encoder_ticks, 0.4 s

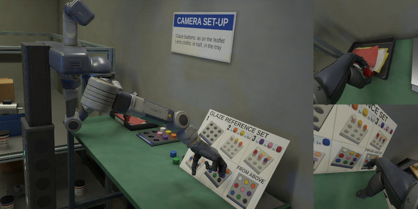R joints 106 96 -111 100 65 -33 46, 379 -563 108, 8 0 -100, 82 -57 7, 83, tips 14 -2 124, 23 95 126, 6 95 126, -10 40 66, -22 39 59. L joints 42 12 -57 120 -24 -102 53, 429 237 78, 9 1 -100, -70 -71 -7, 26, tips 15 -27 124, 24 -68 125, 6 -68 125, -10 -42 58, -22 -41 52. Torso joints 606. Base. Camera -327 -1313 627, 51 82 -26, 86 -51 6
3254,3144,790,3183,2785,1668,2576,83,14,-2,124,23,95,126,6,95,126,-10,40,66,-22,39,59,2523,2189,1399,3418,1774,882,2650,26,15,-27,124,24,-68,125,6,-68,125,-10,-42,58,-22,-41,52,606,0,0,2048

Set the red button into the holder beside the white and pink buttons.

3255,3144,790,3183,2785,1669,2576,82,15,-2,124,24,95,126,6,95,126,-10,41,65,-21,39,59,2311,2351,1431,3276,1842,807,2835,11,16,-34,123,23,-64,125,6,-66,124,-11,-41,58,-22,-41,52,606,0,0,2048
